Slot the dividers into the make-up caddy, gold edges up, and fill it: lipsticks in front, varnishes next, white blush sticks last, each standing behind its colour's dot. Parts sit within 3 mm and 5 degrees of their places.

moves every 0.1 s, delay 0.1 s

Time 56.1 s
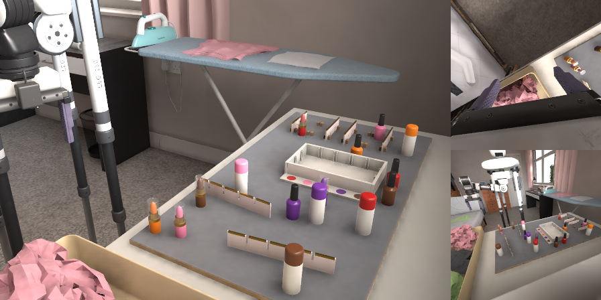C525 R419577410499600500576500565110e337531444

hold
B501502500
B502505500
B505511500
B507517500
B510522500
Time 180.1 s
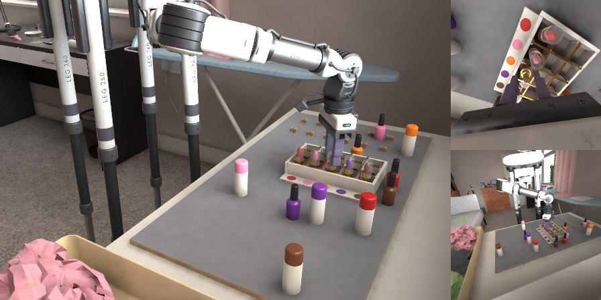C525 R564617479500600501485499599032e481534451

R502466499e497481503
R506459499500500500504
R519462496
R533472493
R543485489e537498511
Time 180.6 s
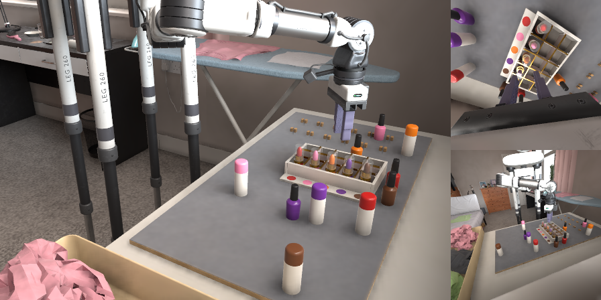C525 R570598477500600500485500599032e482526453

R548495488
R549501488499500500500
R547506489
R538515491
R527522493e524515511
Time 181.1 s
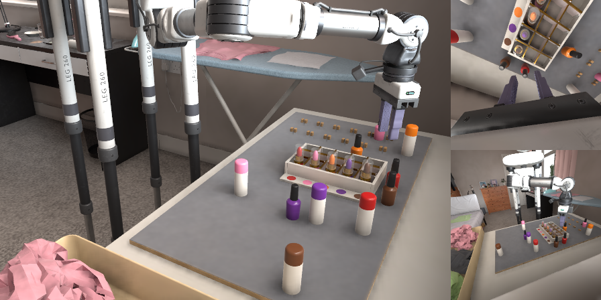C525 R594597472499600501485499599036e503530460

R514521496e513510506
R505515499
R500508500
hold
hold
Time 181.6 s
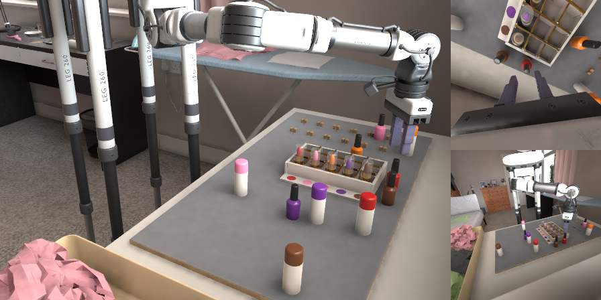C525 R599605471499600500485500599036e510535463

hold
R500509501
R500518502
R500526502
R500527501
R500520500e500508500
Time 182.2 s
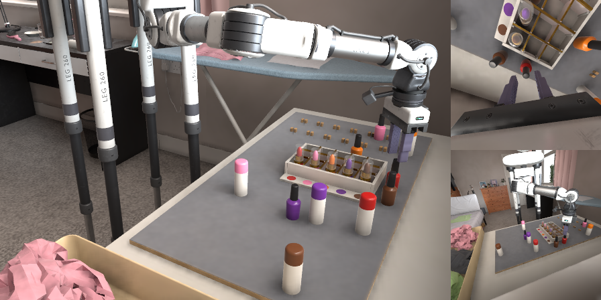C525 R599612471500600500485500599036e511539463

R500510500
R500503500
hold
hold
R500500500500500500475
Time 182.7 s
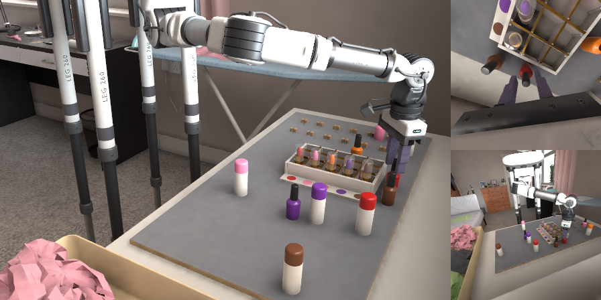C525 R599618471500600500485500599036e511541463

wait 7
R500500500500500500495
hold
hold
hold
hold
R500488500
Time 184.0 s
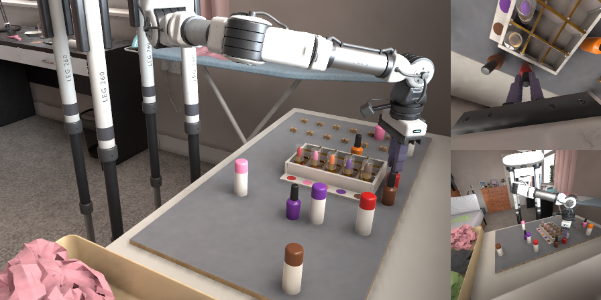C525 R599618471500600500485500599016e511541463

R500475501
R499461501e495479500
R497452501e494472501
R491451503
R484458507
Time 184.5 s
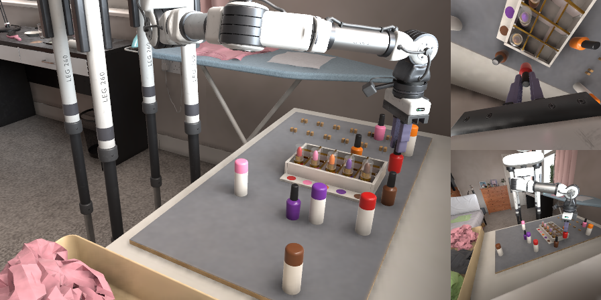C525 R599603472500600500485500599016e509533463

R475476512
R470495514e475488490
R480507509
R493510503
R500507501
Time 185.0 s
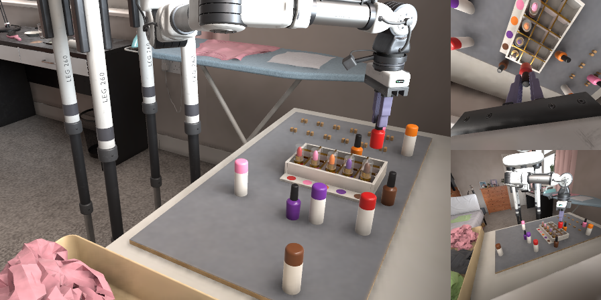C525 R588592477500600500485500599016e499525459

R500503500
hold
hold
hold
hold
R499508501500499499500
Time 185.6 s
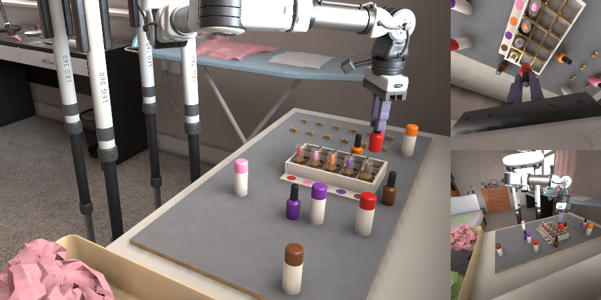C525 R587594477500600500485500599016e499526459

R498517501
R498530500500500499500
R499538500e501516497
R499538500
R500530500
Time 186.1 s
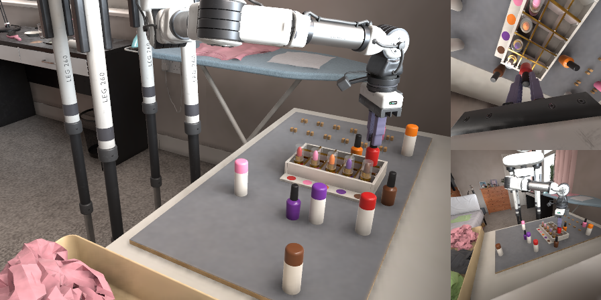C525 R587606477501600500484500599016e499532458

R500518500
R500509500500500500510
R500502500499500500508
R500500500
R500500500500500500500
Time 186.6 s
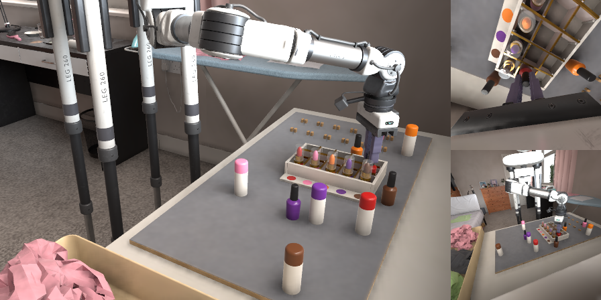C525 R587615477501600500484501599016e500537457

hold
hold
hold
hold
hold
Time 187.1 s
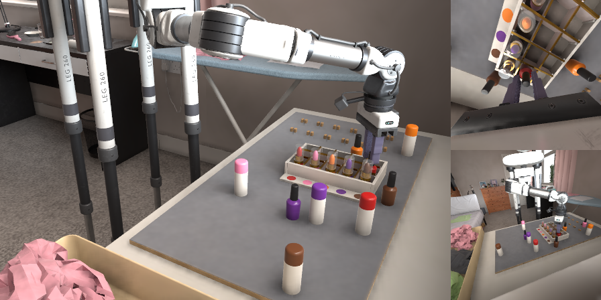C525 R587615477501600499484501599024e500537457

R500487499
R501474497e497485501
R503461490e496479502
R505457480500500500512e499480503
R508468466
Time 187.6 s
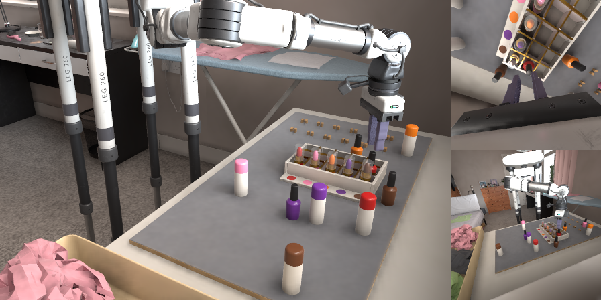C525 R588603474501600499484501599024e499532458

R510486456500500501500
R509508460
R507522471
R503523486e505512500
R501515495e502506500
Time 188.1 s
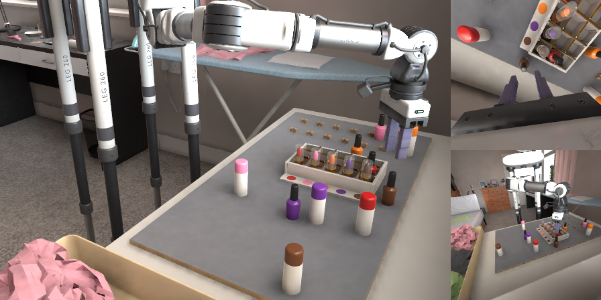C525 R592603456500600500484500599036e502534459

R500507500e501501500
hold
hold
hold
R500509500
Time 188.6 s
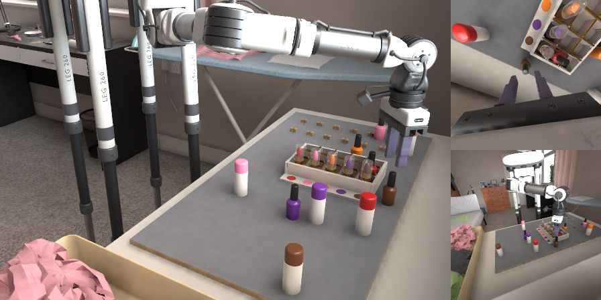C525 R592605456500600500484500599036e502535459

R500519500
R500526500
R500526500
R500519500
R500510500
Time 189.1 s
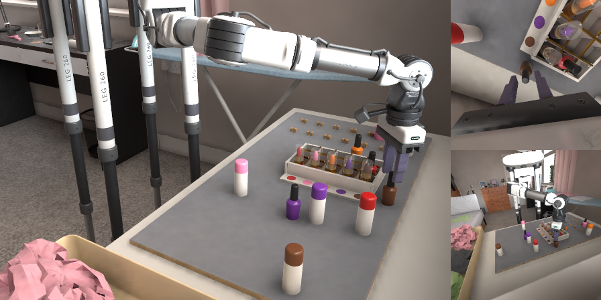C525 R592615456500600500484500599036e503541458

hold
R500501499
R500500499500500500476
R500500500
hold
hold
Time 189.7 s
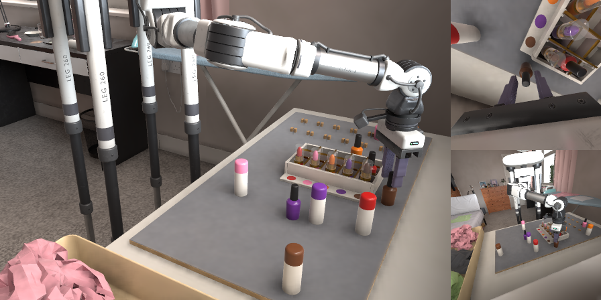C525 R592618455500600500484500599036e503542458

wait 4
R500500500500500500495
R500500500500500500504
hold
hold
R500489500e501490501
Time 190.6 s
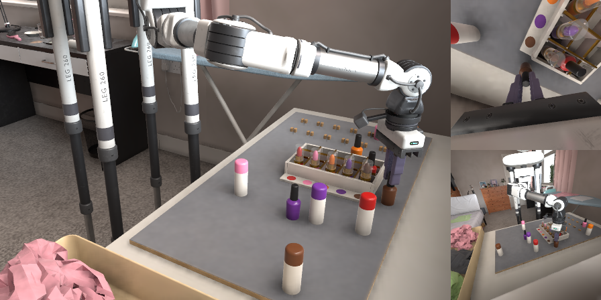C525 R592618456500600500484500599016e503542458

R499476501
R497461504
R493453507
R487452514e486471498
R481456521e482469498
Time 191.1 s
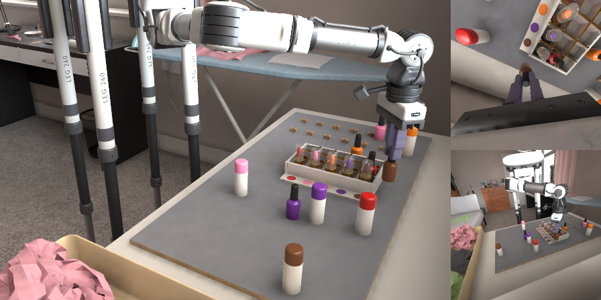C525 R590600458500600500484500599016e500534458

R474464528e477473497
R469473533501500501500e474479496
R466483536e473482496
R464491538e473484497
R463497540e475498494
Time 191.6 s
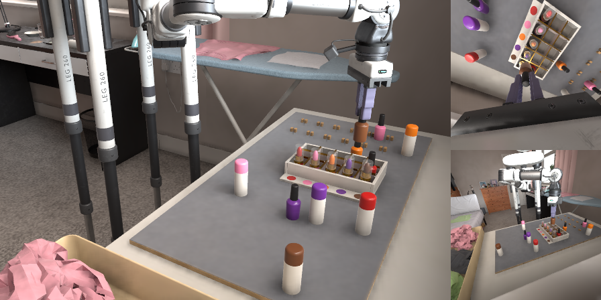C525 R576585472500600499484501599016e488520456

R463500541e477508492
R463502540e480505494
R464506538e483500497
R471515532e489502498
R479523523e494507497
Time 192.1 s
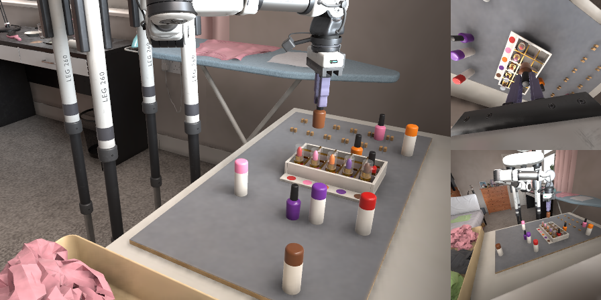C525 R555586494500600499484501599016e476520453

R489521512e498508497
R497514504e501506498
R500507501501500500500e502503500
Re500501500
hold
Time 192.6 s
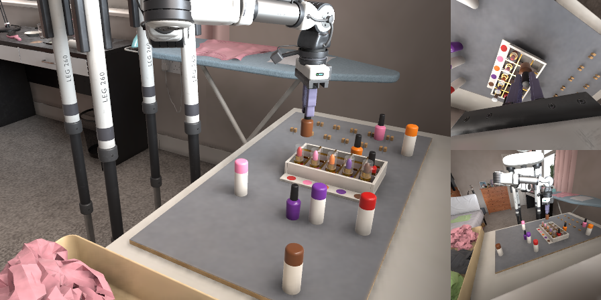C525 R551594498500600500484500599016e475522452

hold
hold
R501509500
R502519500
R502531500
R501539499500500499500e506518497
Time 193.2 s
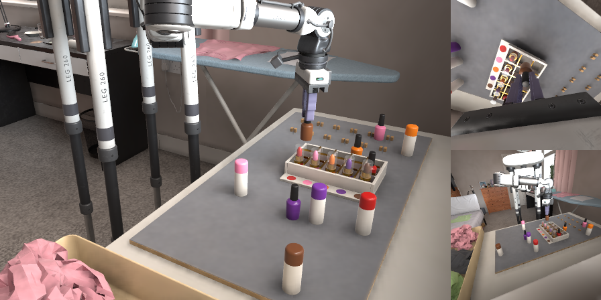C525 R552598498500600500484500599016e475525452

R499538499
R499530500
R500519501
R500509500500500500510
R500503500500500500509
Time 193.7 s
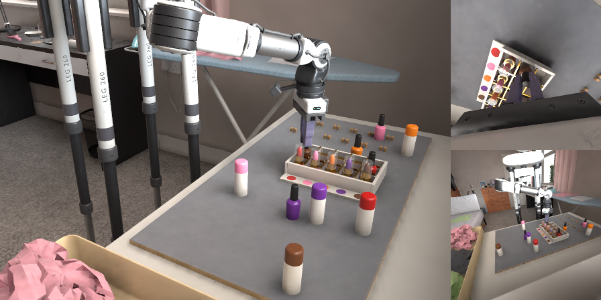C525 R552615498501600500484500599016e478534451

hold
hold
hold
hold
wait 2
R501490500
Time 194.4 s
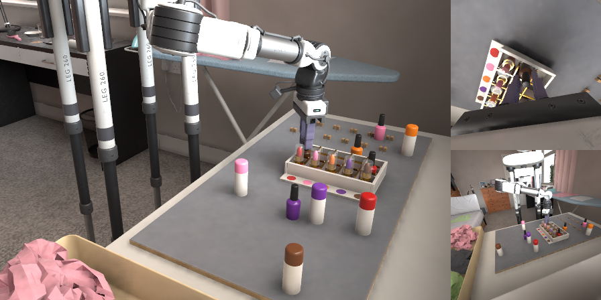C525 R552616498501600500484500599025e478534450

R505480501500500500512
R516472504e512485505
R528471507e524486508
R539478509e535491511
R545487511e543498514
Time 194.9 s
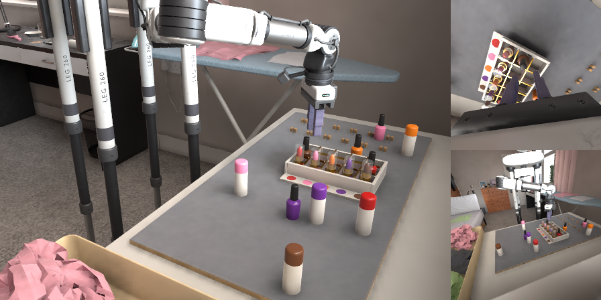C525 R558605500501600500484500599037e483529452

R548494512e545503516
R547499512e543506517
R543503510499500500500e538507517
R536505508e532507516
R522508505e519507510
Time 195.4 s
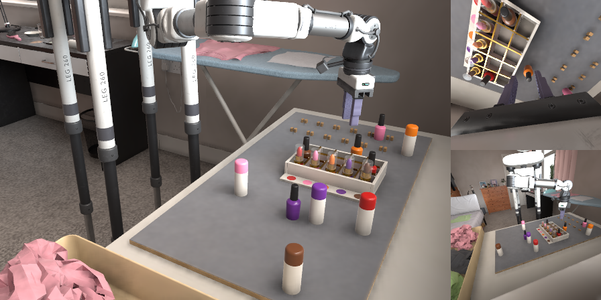C525 R582602506500600500484500599037e505530461

R508510501e507506503
R500507500e499502499
R499502500e499501499
Re500500500
hold
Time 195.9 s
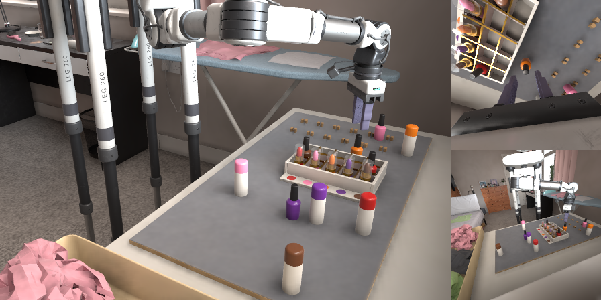C525 R588605507500600500484500599037e510533464

R500501500
R500509500
R499518500
R500525500
R500526500
